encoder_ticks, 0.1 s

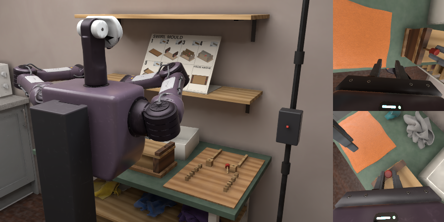R joints 107 -16 -110 71 -48 6 -52, 499 255 1030, 27 38 -88, 82 -57 0, 20. L joints 118 71 -121 88 -81 23 -76, 470 409 1023, 0 -26 -97, -4 -96 26, 38. Torso joints 777. Base. Camera -697 -656 1588, 84 46 -30, 48 -88 0
3263,1870,798,2854,1500,2120,1459,20,3388,2851,666,3049,1126,2315,1185,38,777,0,0,2048

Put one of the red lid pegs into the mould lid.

3256,1868,793,2853,1505,2115,1458,0,3388,2851,666,3049,1126,2315,1185,38,777,0,0,2048
